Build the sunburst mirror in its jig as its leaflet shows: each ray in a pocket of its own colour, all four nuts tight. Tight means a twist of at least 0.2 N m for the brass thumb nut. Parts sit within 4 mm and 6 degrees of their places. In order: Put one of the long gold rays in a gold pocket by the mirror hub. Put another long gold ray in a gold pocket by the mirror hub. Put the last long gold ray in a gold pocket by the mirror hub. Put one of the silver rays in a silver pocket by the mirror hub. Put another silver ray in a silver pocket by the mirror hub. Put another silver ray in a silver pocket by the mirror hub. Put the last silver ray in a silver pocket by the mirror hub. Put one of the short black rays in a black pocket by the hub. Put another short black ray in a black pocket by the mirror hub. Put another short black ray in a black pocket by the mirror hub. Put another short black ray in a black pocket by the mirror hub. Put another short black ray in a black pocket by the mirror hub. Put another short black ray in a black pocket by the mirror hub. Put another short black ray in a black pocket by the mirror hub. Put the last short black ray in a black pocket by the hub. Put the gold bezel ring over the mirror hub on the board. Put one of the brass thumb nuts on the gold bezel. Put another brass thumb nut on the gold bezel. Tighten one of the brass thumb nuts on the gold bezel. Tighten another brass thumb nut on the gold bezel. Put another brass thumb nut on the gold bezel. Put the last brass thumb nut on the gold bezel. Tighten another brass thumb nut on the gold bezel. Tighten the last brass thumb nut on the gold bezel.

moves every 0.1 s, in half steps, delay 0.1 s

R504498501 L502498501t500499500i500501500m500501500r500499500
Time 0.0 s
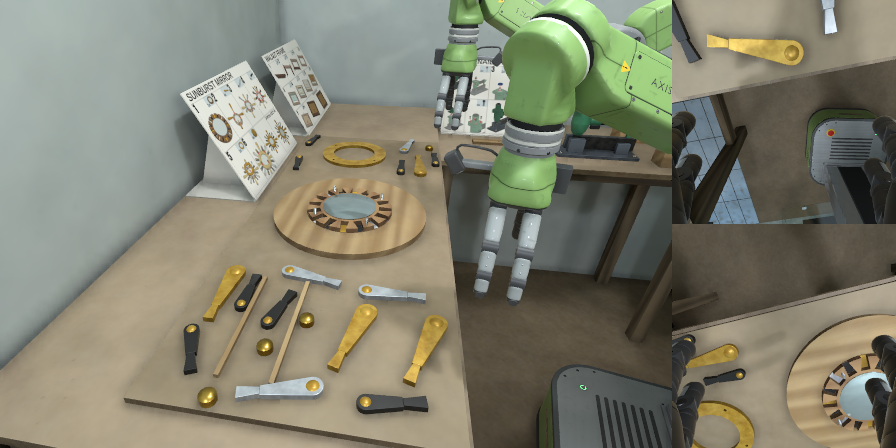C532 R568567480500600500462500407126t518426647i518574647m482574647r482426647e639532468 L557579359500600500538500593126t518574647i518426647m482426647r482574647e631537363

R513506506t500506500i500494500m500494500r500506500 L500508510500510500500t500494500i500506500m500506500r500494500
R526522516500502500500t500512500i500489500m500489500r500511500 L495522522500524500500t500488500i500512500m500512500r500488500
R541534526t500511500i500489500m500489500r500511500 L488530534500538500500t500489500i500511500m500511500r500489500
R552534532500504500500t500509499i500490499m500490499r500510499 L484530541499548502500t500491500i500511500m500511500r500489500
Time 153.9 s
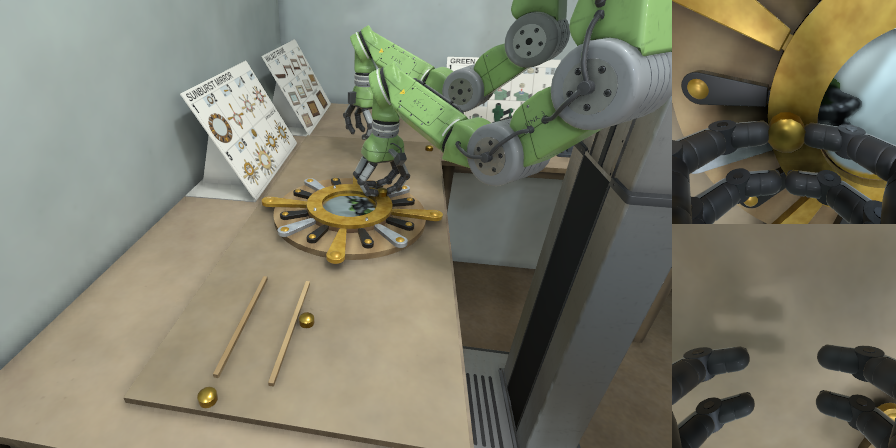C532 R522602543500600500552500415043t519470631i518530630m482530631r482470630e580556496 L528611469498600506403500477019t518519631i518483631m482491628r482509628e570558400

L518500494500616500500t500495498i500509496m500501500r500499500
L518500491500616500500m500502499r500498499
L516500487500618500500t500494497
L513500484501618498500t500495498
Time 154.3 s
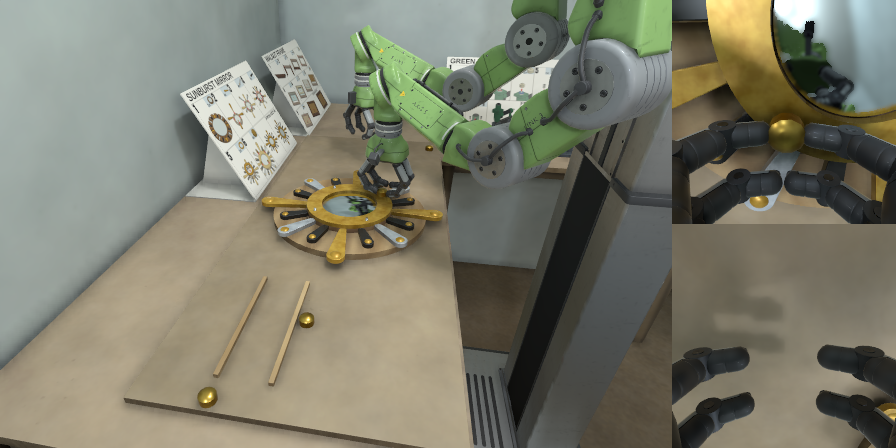C532 R522602543500600500552500415043t519470631i518530630m482530631r482470630e580556496 L532611469503600505418500557019t518519631i518484631m482492627r482508627e570560400

L511500483501616498500
L507500482500602500500
L504500485500586500500i500508497m500500501r500500501
L502500488500562500500t501496498m500499501r500501501
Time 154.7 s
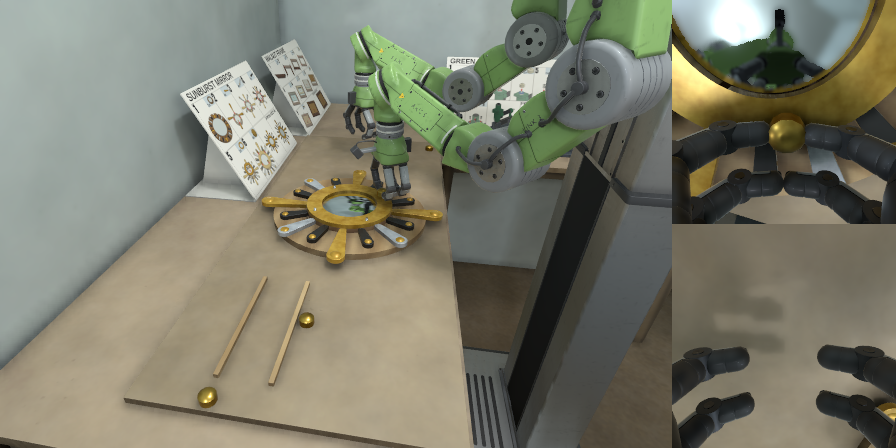C532 R522602543500600500552500415043t519470631i518530630m482530631r482470630e580556496 L534611465506600501482500598019t518519631i518484631m482492627r482508627e570561400

L501500493500538500500i500507497
L501500496500518500500
Li500506498m500499501r500501501
hold
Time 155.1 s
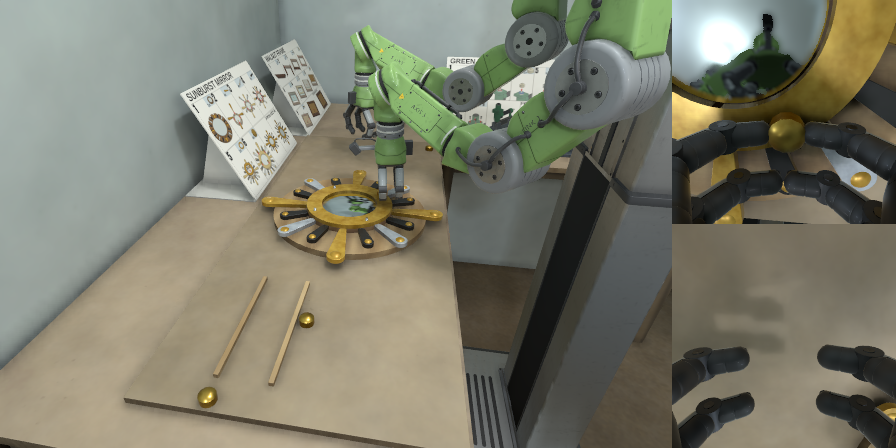C532 R522602543500600500552500415043t519470631i518530630m482530631r482470630e580556496 L534611464507600500507500600019t519519631i518484631m482492628r482508628e570562400

Lt499497499
Li500505498
Lt500499500i500502500
Lt501500500i500499500
L501500498500498500500t500501500i500499500m500499500r500501500
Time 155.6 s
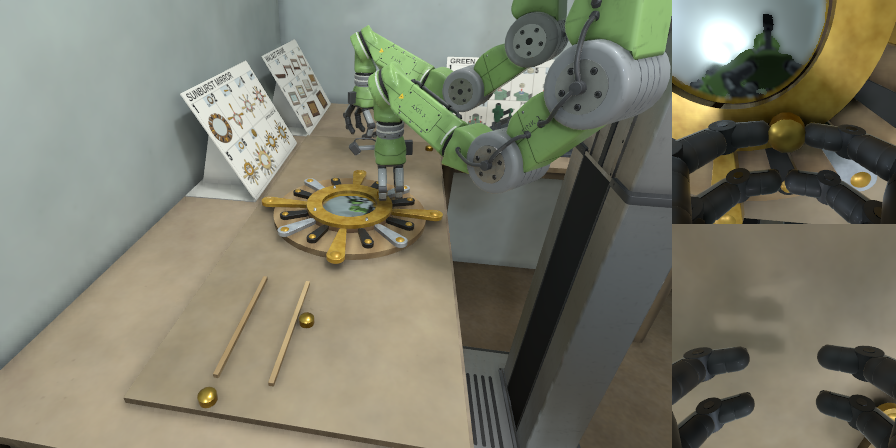C532 R522602543500600500552500415043t519470631i518530630m482530631r482470630e580556496 L534611464507600500507500600020t518519631i518483631m482491629r482509629e570561400

Lt500502500i500498500m500497500r500503500
Lt500503500i500498500m500497500r500503500
L501496498t500505499i500495499m500492500r500508500
L503484497500502500500t500506500i500493499m500487501r500513501
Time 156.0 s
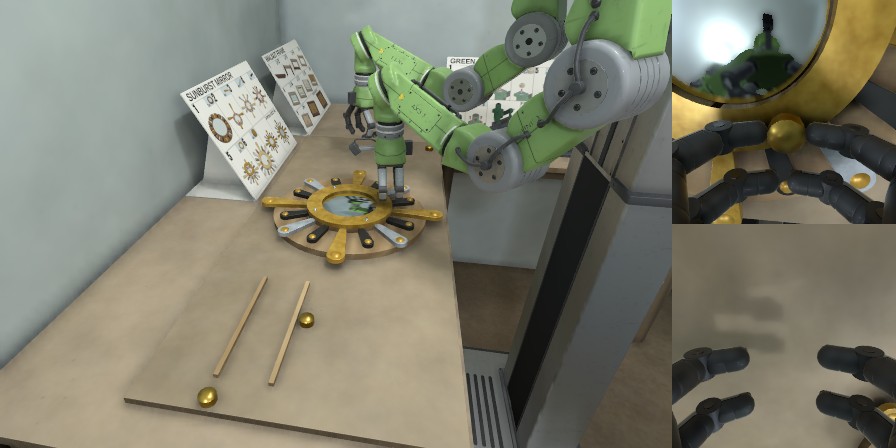C532 R522602543500600500552500415043t519470631i518530630m482530631r482470630e580556496 L534611464507600499506500600024t519521631i518481631m482489629r482511629e570561400

L501470496500500500500t500503500i500495500
L494464485500488500500t500501500m500493501r500507501
L486466470500472500500t500499500m500497501r500503501
L473480447500452500500m500498501r500502501
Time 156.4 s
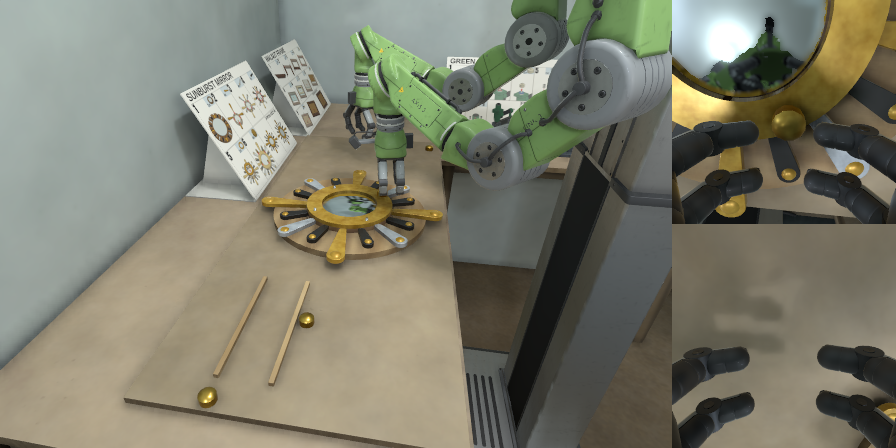C532 R522602543500600500552500415043t519470631i518530630m482530631r482470630e580556496 L533606463507600500503500600035t519526631i518475631m482477630r482523630e570560400

L462492426500432500500t500499500
L452498407500412500500
L445500396500400500500
L443500389500396500500
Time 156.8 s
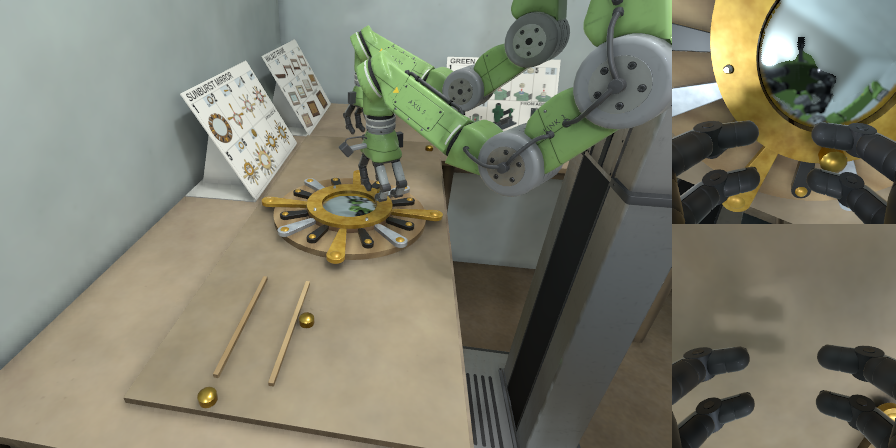C532 R522602543500600500552500415043t519470631i518530630m482530631r482470630e580556496 L525604449506600503457500590034t519525631i518475631m482475630r482525631e573559392

L443500389500396500500
L443500392497396500500
L442500391497394500500
L442500391497394500500
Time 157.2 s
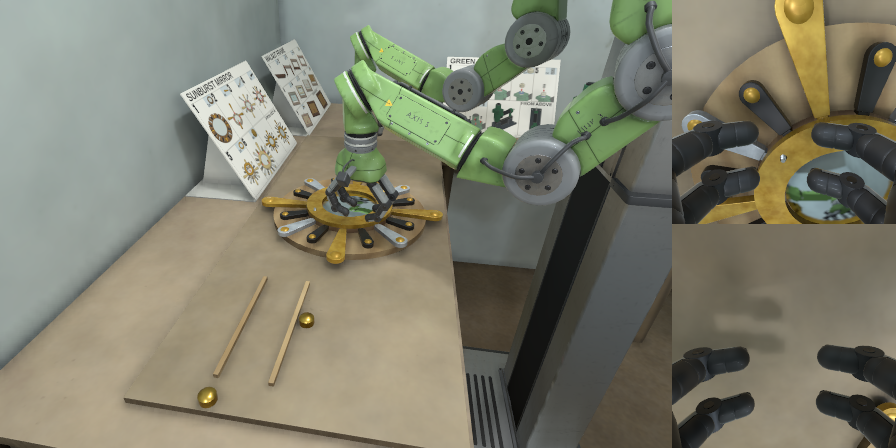C532 R522602543500600500552500415043t519470631i518530630m482530631r482470630e580556496 L513604427503600508407500536034t519525631i518475631m482475631r482525631e577558386

L442500391497394500500
L443500389497394500500
L443500389499396502500e476500498
L442498391497396503500e465500495
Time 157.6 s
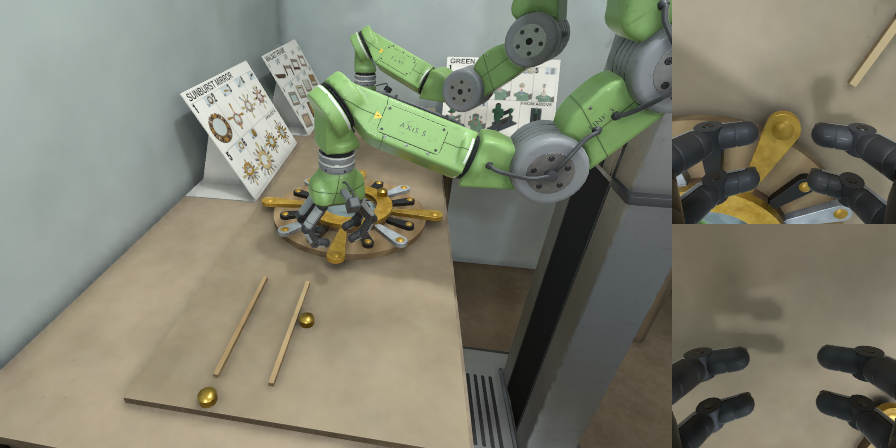C532 R522602543500600500552500415043t519470631i518530630m482530631r482470630e580556496 L500604404498600507408501461034t519525631i518475631m482475631r482525631e576556385

L441498392496394502500e457496493
L439498391497394500500e448492488
L440500390497394500500
L442500391497394500500
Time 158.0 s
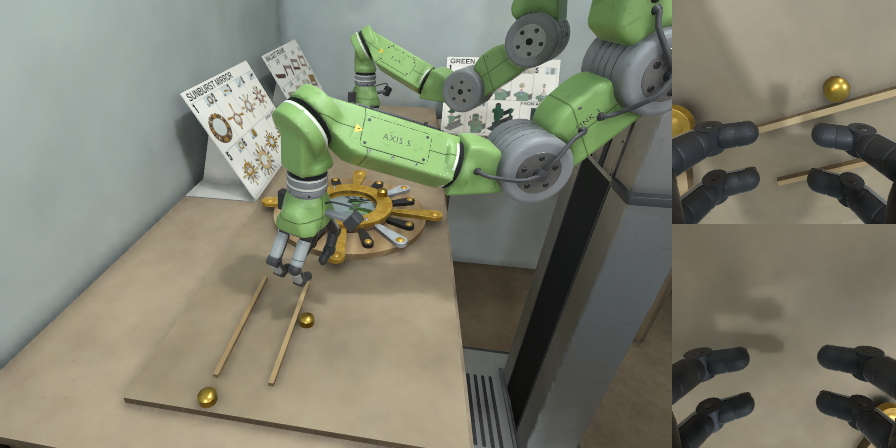C532 R522602543500600500552500415043t519470631i518530630m482530631r482470630e580556496 L488604382494600504460501408034t519525631i518475631m482475631r482525631e567555383

L441498392499394502500
L441498392499394502500
L439500391497394500500
L439514391496394502500
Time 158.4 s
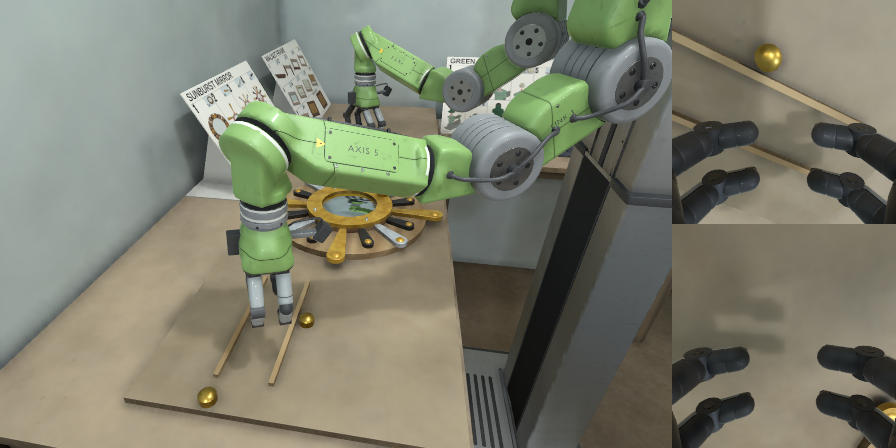C532 R522602543500600500552500415043t519470631i518530630m482530631r482470630e580556496 L475604359494600499535501406034t519525631i518475631m482475631r482525631e553551378

L441530395496398502500
L449540407496410502500
L458536425497426503500
L470528448497450503500
